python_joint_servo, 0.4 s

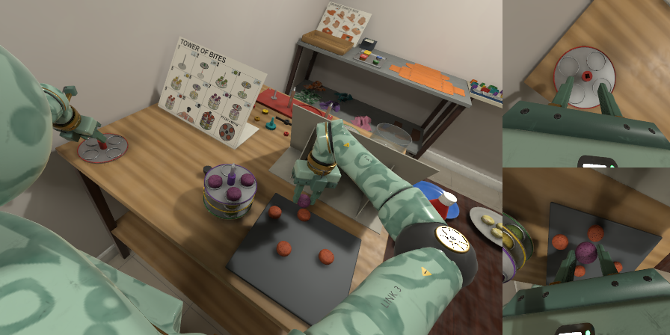R joints 105 41 -98 81 -119 109 -15, 561 -271 101, -8 -3 -100, 33 -94 0, 39. L joints 82 78 -82 117 78 -78 -98, 513 414 67, 49 13 -86, 24 -97 -1, 46. Torso joints 275. Base. Camera 98 -188 605, 70 13 -70, 34 -93 16
right.servo_j([1.830, 0.716, -1.718, 1.411, -2.082, 1.911, -0.268])
right.gripper.move(0.039)
left.servo_j([1.431, 1.370, -1.439, 2.035, 1.359, -1.354, -1.718])
left.gripper.move(0.046)
torso.move(0.275)
base.move(0.000, 0.000, 0.000)

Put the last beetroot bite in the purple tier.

right.servo_j([1.863, 0.461, -1.689, 1.283, -2.059, 1.973, -0.171])
right.gripper.move(0.038)
left.servo_j([1.431, 1.370, -1.439, 2.034, 1.359, -1.352, -1.719])
